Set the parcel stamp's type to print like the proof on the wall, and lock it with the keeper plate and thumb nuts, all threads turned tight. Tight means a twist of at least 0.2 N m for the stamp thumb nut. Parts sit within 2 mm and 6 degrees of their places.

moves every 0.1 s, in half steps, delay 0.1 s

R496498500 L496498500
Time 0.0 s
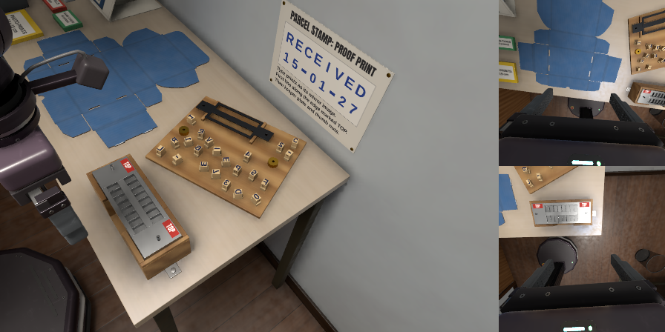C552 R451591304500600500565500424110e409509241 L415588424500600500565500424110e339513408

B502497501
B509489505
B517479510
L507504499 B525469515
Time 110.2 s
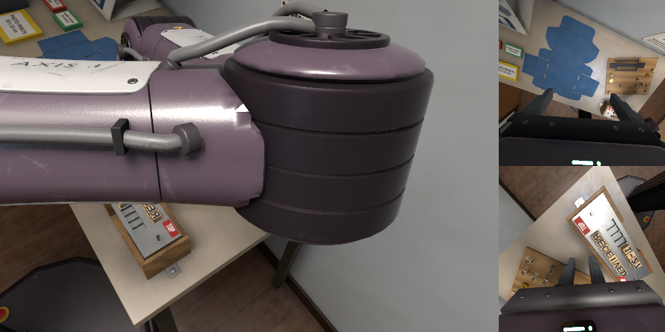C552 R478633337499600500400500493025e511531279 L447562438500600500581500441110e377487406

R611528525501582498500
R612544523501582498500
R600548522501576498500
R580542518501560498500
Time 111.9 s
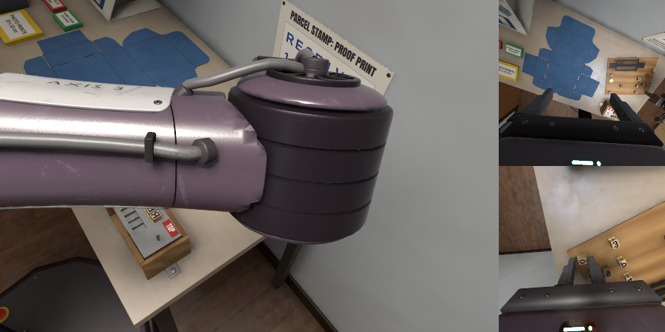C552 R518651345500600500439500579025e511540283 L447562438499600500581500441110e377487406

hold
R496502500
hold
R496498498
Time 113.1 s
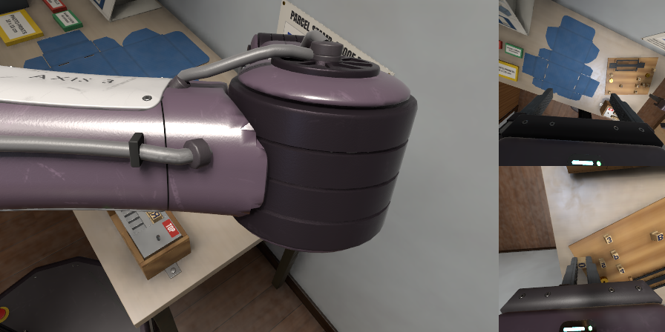C552 R517641345500600501439500579015e511535280 L447562438499600500581500441110e377487406

R436458483498454499500
R414480477498438499500
R399494471500426500500e498490495
R389498469499418502500
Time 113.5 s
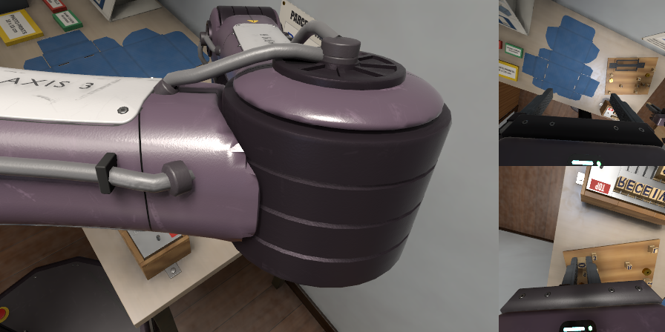C552 R505631342501600500416500554015e511531275 L447562438499600500581500441110e377487406

R387498470499416502500
R387500468500416500500
R387500468500418500500
R389500469500420500500e500494555
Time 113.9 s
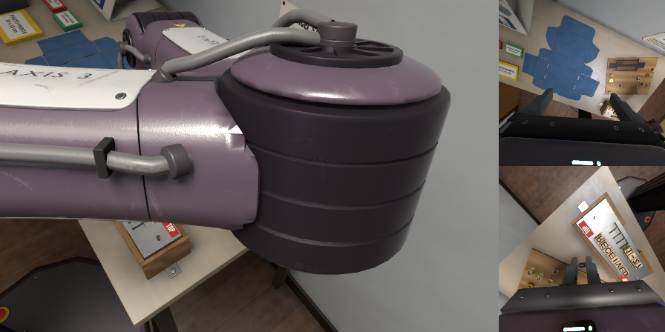C552 R477631334500600501401500486015e511530276 L447562438499600500581500441110e377487406

R409500473500432500500e498494558
R432500481499450502500e498502545
R455500487499470502500
R479500493500484500500
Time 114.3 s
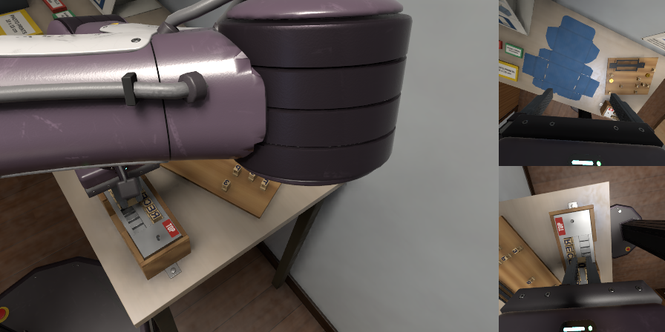C552 R460631329500600500418500443015e511529286 L446563438500600500581500441110e377487406

R492502499
R496508498
R498508499
R498506499
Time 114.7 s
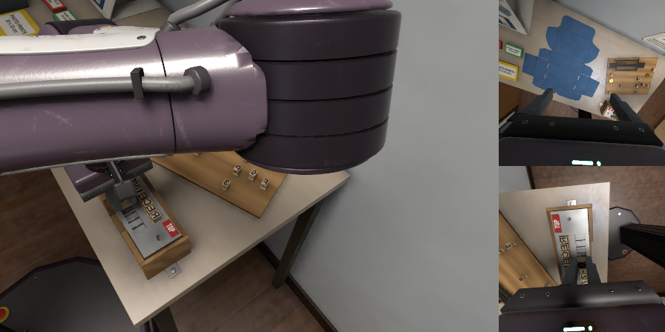C552 R458633328500600500420500439015e511530289 L447562438500600500581500441110e377487406

hold
hold
hold
R496508500
R494518504
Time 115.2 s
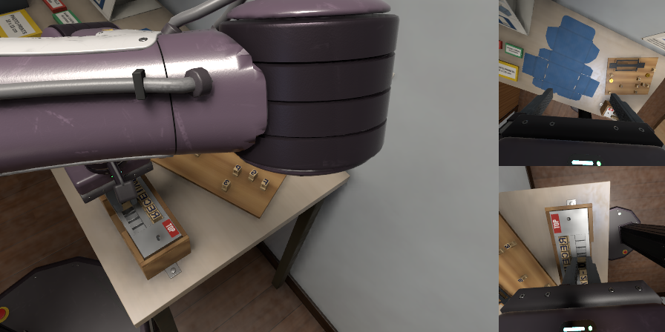C552 R458633328500600500420500440015e511531289 L447562438500600500581500441110e377487406

R497520503
R497518501
R498514499
R498512499
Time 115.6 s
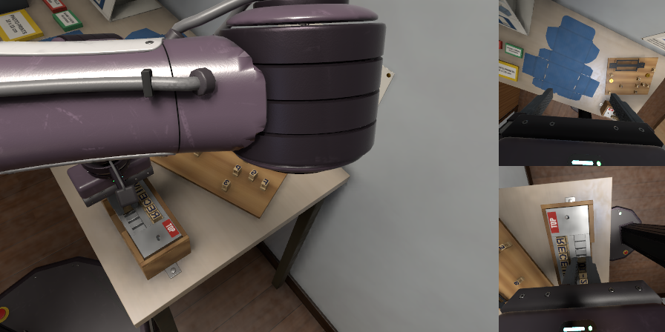C552 R458637329500600500420500440015e511533291 L447562438500600500581500441110e377487406

hold
hold
hold
hold
R498500499500500500510
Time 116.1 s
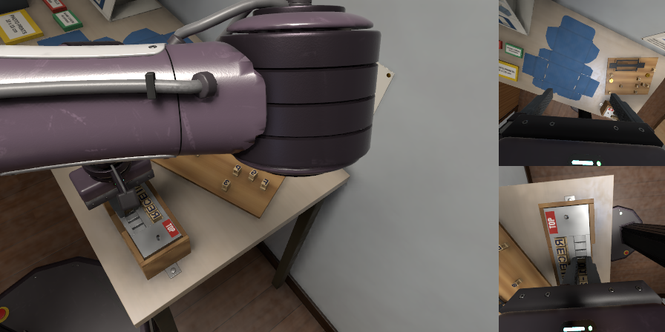C552 R458639329500600500420500439015e510534291 L447562438500600500581500441110e377487406

hold
hold
hold
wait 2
R498496499
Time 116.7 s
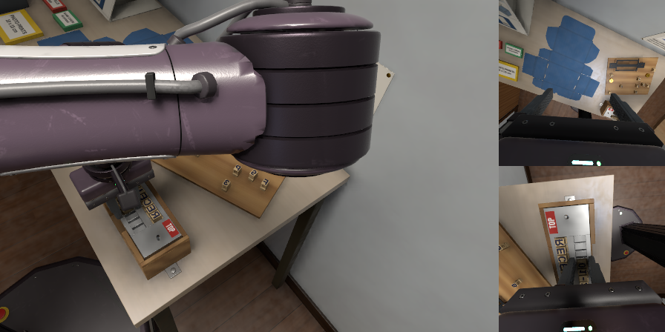C552 R458639329500600500420500440025e511535291 L447562438500600500581500441110e377487406

R498480499
R500468500
R514472508
R531482520500498500500
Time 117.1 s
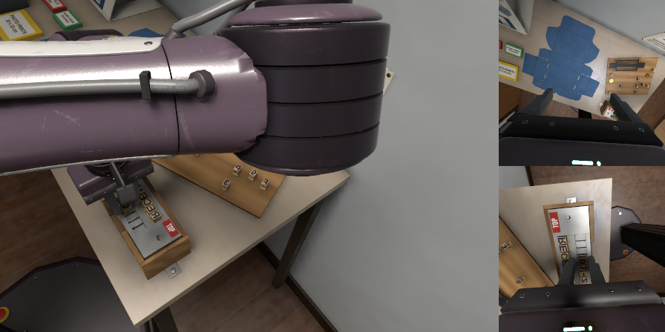C552 R458635329500600500420500439025e511532290 L447562438500600500581500441110e377487406

R559492535500494500500
R582498547500492500500e500484480
R596502555500492500500e498488495
R602506560500492500500e499492508
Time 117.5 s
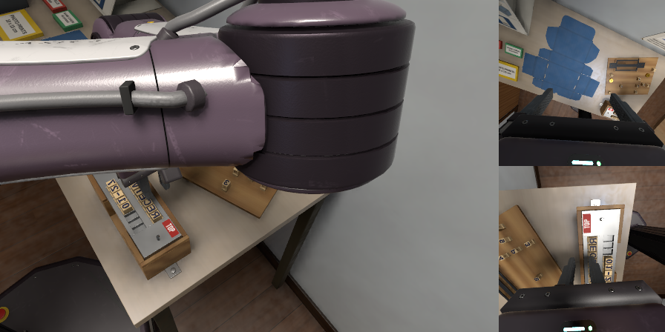C552 R473634338500600500423500436025e511529285 L447563438500600500581500441110e377487406

R606512562501490498500
R604518561501490498500
R604522561500492500500
R604524561500492500500
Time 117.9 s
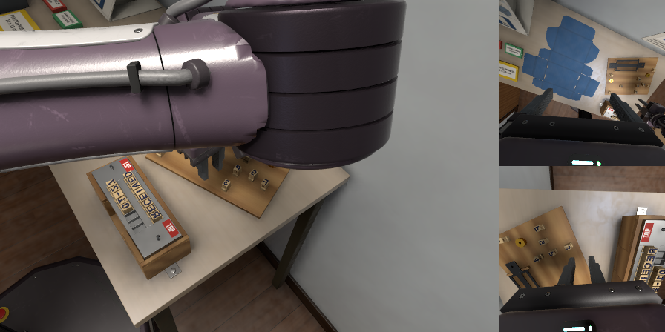C552 R497637352499600500428499431025e510529289 L447562438500600500581500441110e377487406

R604524561501490498500
R602524560501490498500
R601522560501492498500
R597520558501492498500
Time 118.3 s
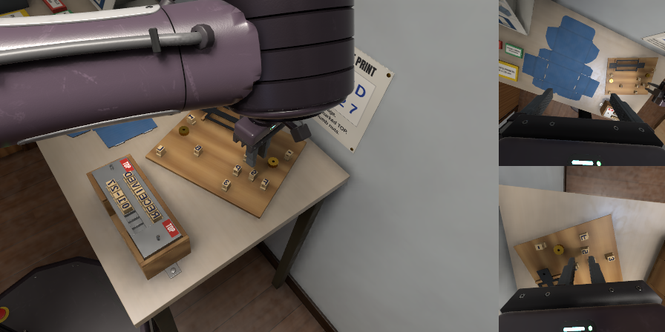C552 R520643365499600500433499426025e508532301 L447562438500600500581500441110e377487406

R581518549501492498500
R564514539
R542508525501498498500
R521502511501498498500
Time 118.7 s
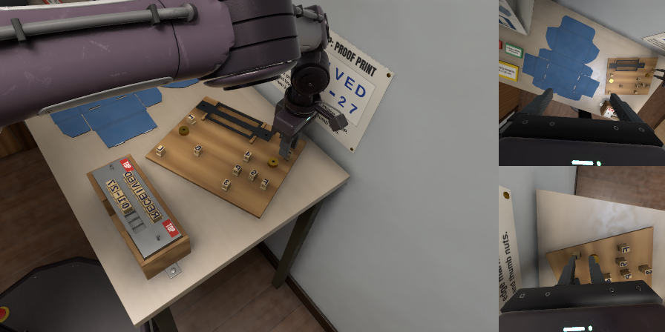C552 R537647376499600500436499423025e502540318 L447562438499600500581500441110e377487406

R505502502
R499504497
R497504497501500498500
hold
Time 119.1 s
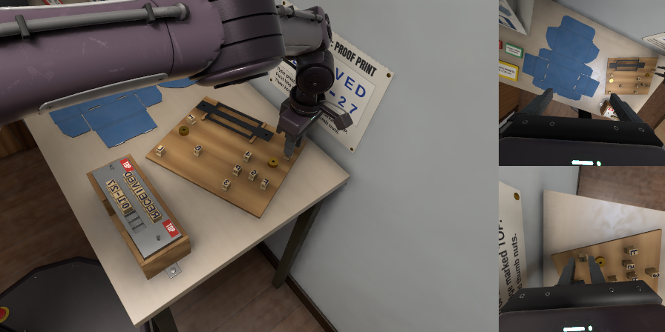C552 R539648377500600500437500422025e499543322 L447562438500600500581500441110e377487406

hold
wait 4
R495496496
hold
hold
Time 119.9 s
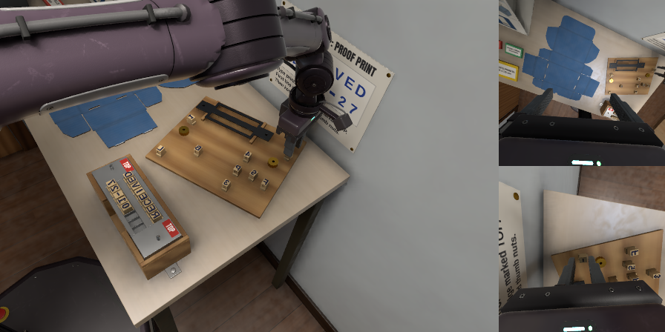C552 R539649377500600500437500422025e499543321 L447562438500600500581500441110e377487406

hold
R495508496
R495518496500502500500
R495522496
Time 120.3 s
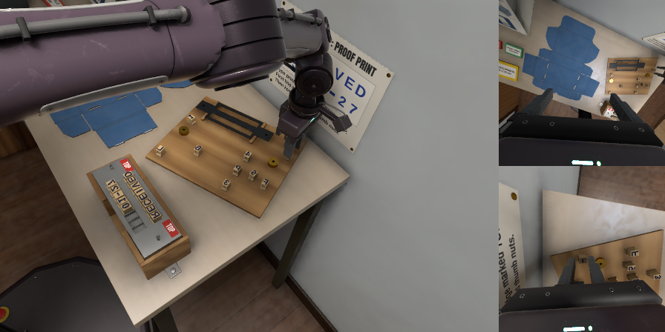C552 R539650377500600500437500422025e499543321 L447562438500600500581500441110e377487406

R497520497500502500475
R497512497
hold
hold
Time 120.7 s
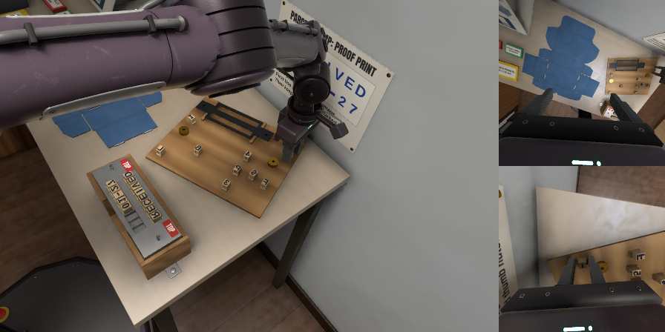C552 R539654376500600500436500423025e498547323 L447562438500600500581500441110e377487406

hold
hold
R497494497
R497480497
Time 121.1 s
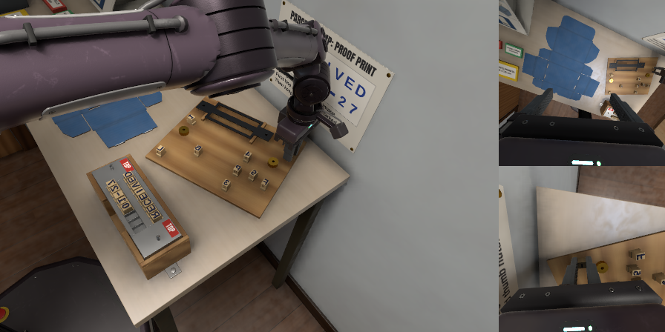C552 R539654377500600500436500423015e498547323 L447562438500600500581500441110e377487406

R497462497
R495436496
R493416495
R480418487
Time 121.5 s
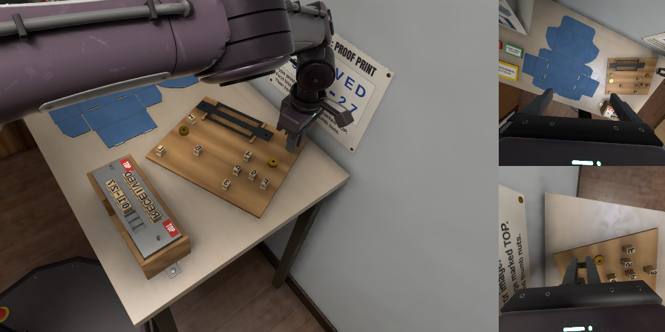C552 R539646377500600500436500423015e500541320 L447562438499600500581500441110e377487406

R463434475500502500500
R440458458499506502500
R418478444499508502500e522470435
R403492438500508500500
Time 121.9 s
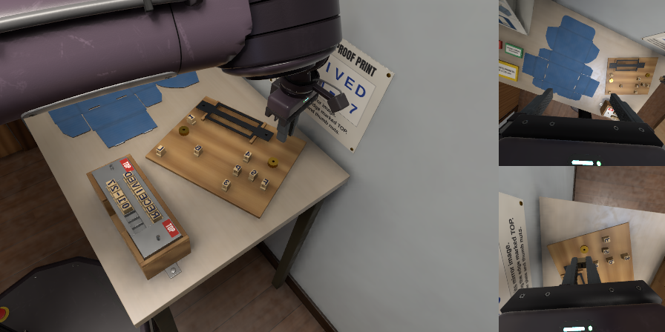C552 R532632372500600500434500425015e506529308 L447562438500600500581500441110e377487406

R396498433500508500500
R395500432499508502500
R394500434499508502500
R392500433497508501500
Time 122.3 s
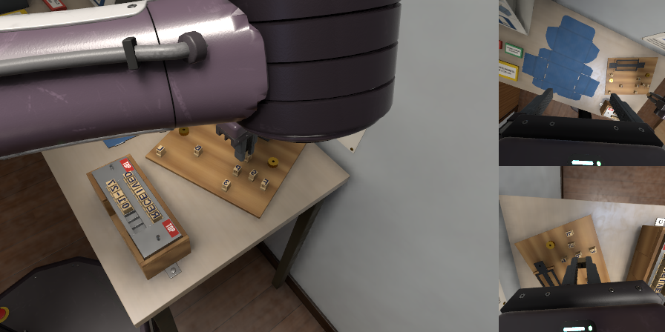C552 R510631357500600501430501429015e510526291 L447562438500600500581500441110e377487406

R392500433497508501500e503502469
R394500434500508500500e502502470
R395500432500508500500e501508478
R395500432499510502500e501510487
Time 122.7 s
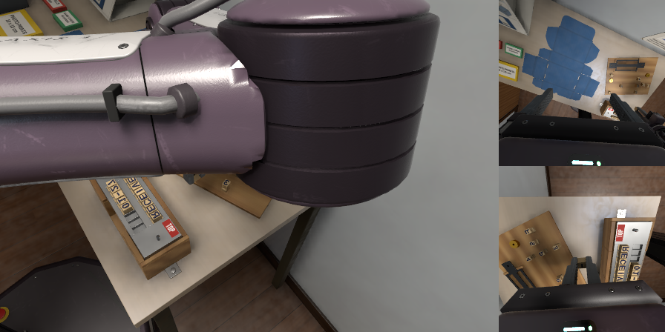C552 R484631341500600500425501434015e511526282 L447562438499600500581500441110e377487406

R397500435499510502500e502510501
R415500445500506500500e501508513
R435498458500504500500
R458498475
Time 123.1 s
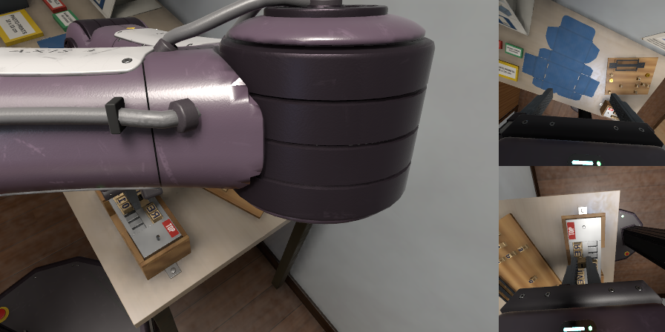C552 R464631328500600501421501439015e511528281 L447562438500600500581500441110e377487406

R477500488
R491506496
R496510498
R498508499500502500500
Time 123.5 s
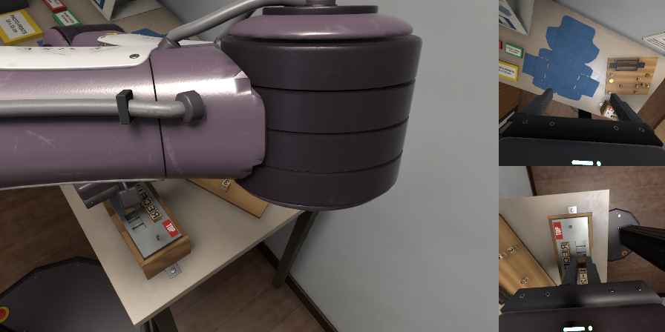C552 R460632325500600500421500439015e511530283 L447562438499600500581500441110e377487406

R498504499
hold
R498500499
hold
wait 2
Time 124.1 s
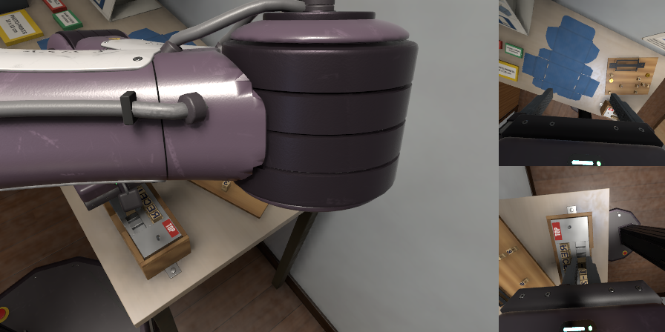C552 R460633325500600500420500440015e511531283 L447562438500600500581500441110e377487406

hold
R498500499
R499500502
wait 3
R496508498
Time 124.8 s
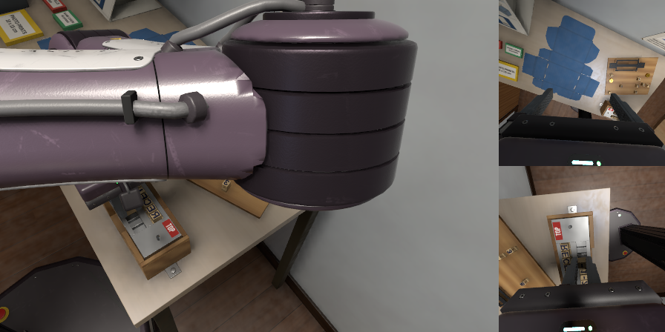C552 R460633326500600500420500440015e511531284 L447562438500600500581500441110e377487406

R496518500e501518507
R497520501e502526501
R497518501e499522497
R498514499e501516498
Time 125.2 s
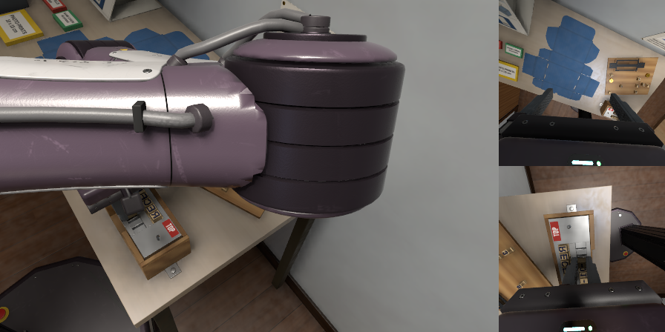C552 R460637326500600500420500440015e511534284 L447563438500600500581500441110e377487406

R498512499e500510500
Re501504503
Le506500501
Re502500501
